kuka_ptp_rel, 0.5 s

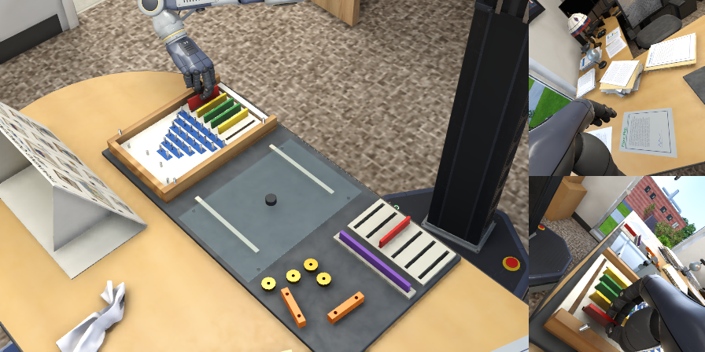R joints 86 62 -60 29 86 -112 -140, 273 -579 59, 15 15 -98, 17 97 17, 1, tips 16 37 124, 24 54 125, 7 53 125, -10 43 56, -22 42 51. L joints 74 82 -32 115 83 -115 29, 371 333 413, 0 0 -100, -100 0 0, 96, tips 15 12 123, 21 -106 124, 4 -106 125, -13 -107 122, -28 -104 102. Torso joints 554. Base. Camera 1179 297 1189, -52 -40 -76, -58 82 -4

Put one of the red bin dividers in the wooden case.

R: PTP_REL {A1 6.51, A2 -3.33, A3 -4.65, A4 17.65, A5 -4.09, A6 5.58, A7 10.36}
R: GRIP(0.2)
L: PTP_REL {A1 -0.08, A2 0.08, A3 -0.03, A4 -0.05, A5 -0.02, A6 0.00, A7 0.05}
